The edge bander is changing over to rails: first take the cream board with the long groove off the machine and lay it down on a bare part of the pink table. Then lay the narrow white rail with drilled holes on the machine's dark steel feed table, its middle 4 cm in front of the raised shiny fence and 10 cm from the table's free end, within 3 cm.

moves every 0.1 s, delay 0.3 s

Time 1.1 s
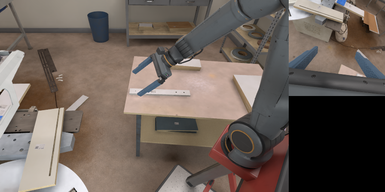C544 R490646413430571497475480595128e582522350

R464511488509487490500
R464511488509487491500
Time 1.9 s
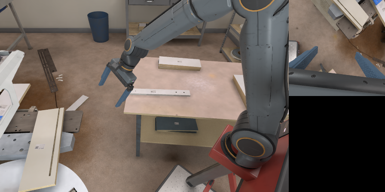C544 R458657402456590496433470568128e560528357

R461511478504482497500
R462511477503482497500
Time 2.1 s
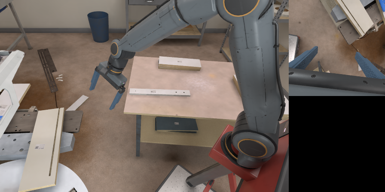C544 R449660398462592495423471557128e553531358

R463511476502482498500
R464511475500481500500
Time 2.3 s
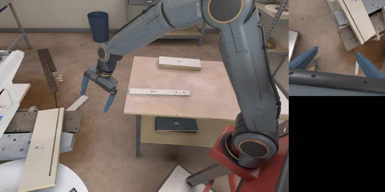C544 R443661394465593494417472548128e545534358

R466510473499481501500
R467509473498481501500
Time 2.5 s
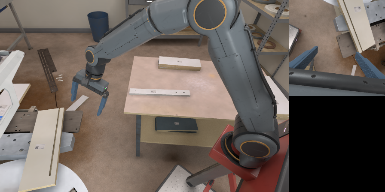C544 R432665388469595491409473532128e538538359

R469509473496481502500
R470509472495482503500
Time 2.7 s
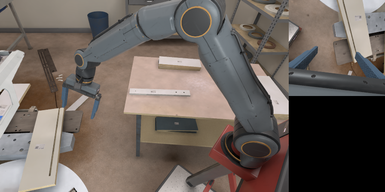C544 R427666384470595488406474522128e531543359

R473508473494483503500
R476507475494484503500
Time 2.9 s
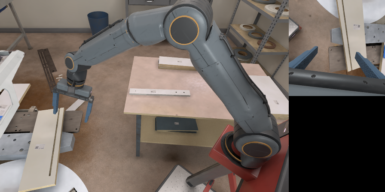C544 R418669376473594481404473505128e525548359

R481506480495487503500
R488503485496491502500
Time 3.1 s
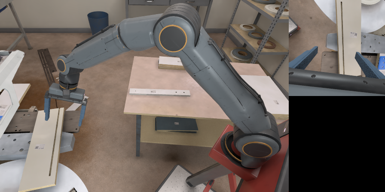C544 R413671372474593476404472496128e519553359

R494502492497495501500
hold
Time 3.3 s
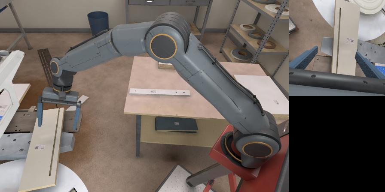C544 R406673365476591467406469484128e514559360

R499500500
hold
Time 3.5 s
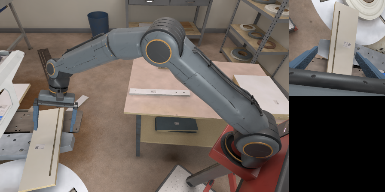C544 R404673362477590463408468479128e512562360

hold
R497503498501500499500
R491508493501500498500
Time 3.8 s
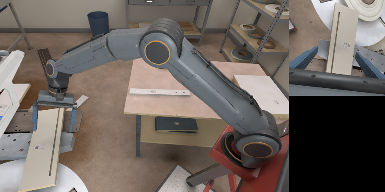C544 R404673362477590463408467478128e511563360

R484515488501500496500
R480520485501499494500
